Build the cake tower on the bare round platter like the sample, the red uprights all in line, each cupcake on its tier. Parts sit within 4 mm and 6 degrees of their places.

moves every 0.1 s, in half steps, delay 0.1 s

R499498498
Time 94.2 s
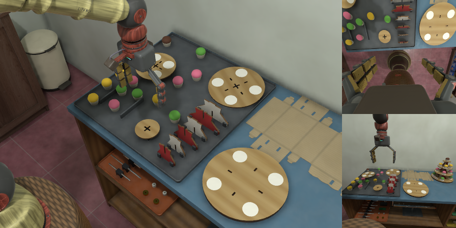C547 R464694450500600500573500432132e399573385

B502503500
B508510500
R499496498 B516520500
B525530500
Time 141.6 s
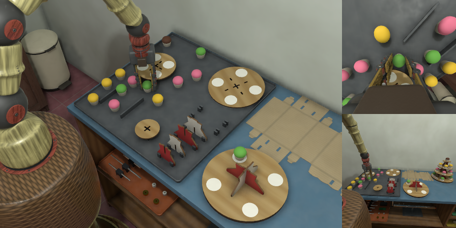C547 R455762535500600500400500497040e419605487

R505418484
R520412459
R534424432498498501500
R546450411
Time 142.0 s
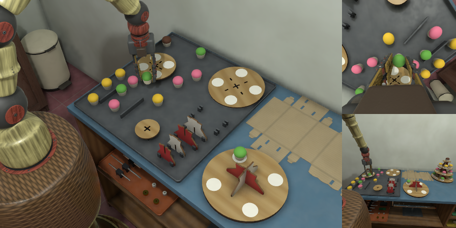C547 R459746528500600500400500497040e415595476

R550474399498496501500
R551488394
R551490394500496500500
R553490393
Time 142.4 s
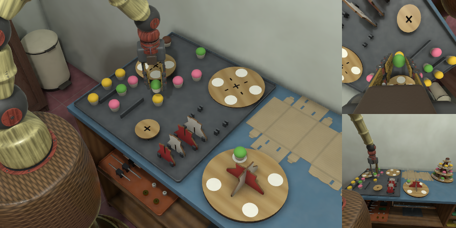C547 R469742507500600501400500494040e418591464

R552490392497496499500
R553490393497496499500
R553490393
R553490393497496499500
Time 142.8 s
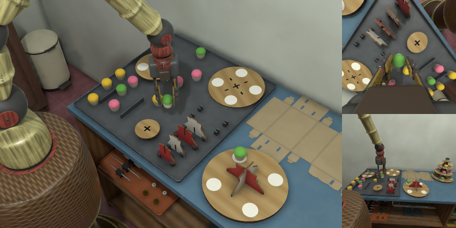C547 R480740486500600501400500492040e422589454

R553488393497496499500
R551488394497496499500
R551490394
R551490394497496499500
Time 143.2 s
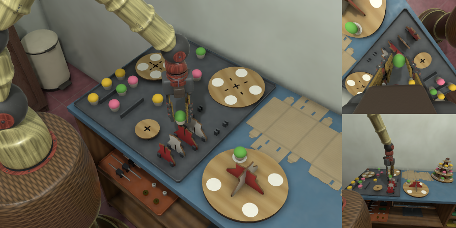C547 R491739464500600501401500490040e426589444

R551490394
R551490396497496499500
R553490395
R551494396497496499500
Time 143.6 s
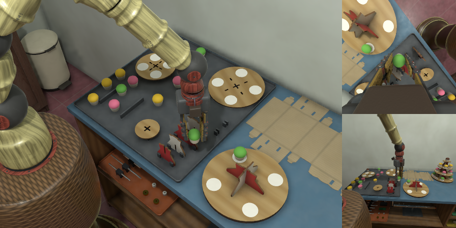C547 R502737443500600501401500487040e431590434

R549504397
R543532409497496499500
R536562426
R523584454
